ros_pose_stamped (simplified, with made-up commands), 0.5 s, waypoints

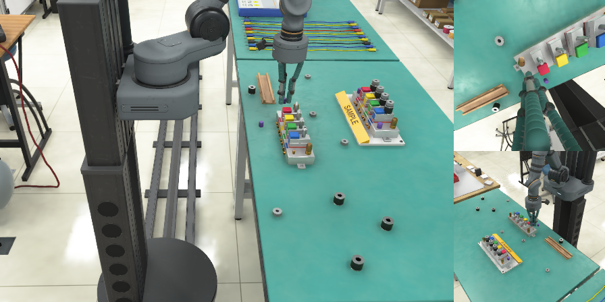R 421 145 81, 0 0 -100, 25 -97 0, 13. Base. Camera 165 -1079 759, 5 81 -58, 100 -5 3
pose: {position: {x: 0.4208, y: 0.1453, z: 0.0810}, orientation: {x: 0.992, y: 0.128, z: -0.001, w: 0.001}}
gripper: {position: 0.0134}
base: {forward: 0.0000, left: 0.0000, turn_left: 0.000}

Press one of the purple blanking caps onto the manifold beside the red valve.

pose: {position: {x: 0.4210, y: 0.1454, z: 0.0590}, orientation: {x: 0.992, y: 0.125, z: 0.001, w: -0.001}}
gripper: {position: 0.0090}
base: {forward: 0.0000, left: 0.0001, turn_left: 0.000}
